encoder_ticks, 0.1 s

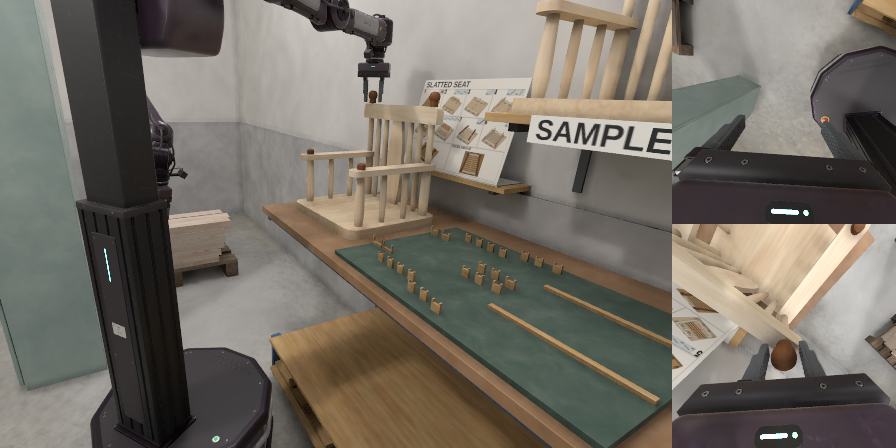R joints 77 11 3 14 -46 -90 -155, 713 -295 1157, 2 -1 -100, -17 99 -1, 42. L joints 44 43 -124 93 -33 -44 119, 187 269 758, -1 23 -97, -29 -93 -22, 110. Torso joints 925. Base. Camera -656 -798 1162, 86 40 -32, 43 -90 3
2925,2171,2077,2210,1521,1022,290,42,2548,2534,639,3107,1669,1542,3399,110,925,0,0,2048

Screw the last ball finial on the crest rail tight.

2927,2170,2076,2207,1527,1022,285,2,2548,2534,639,3107,1669,1542,3399,110,925,0,0,2048
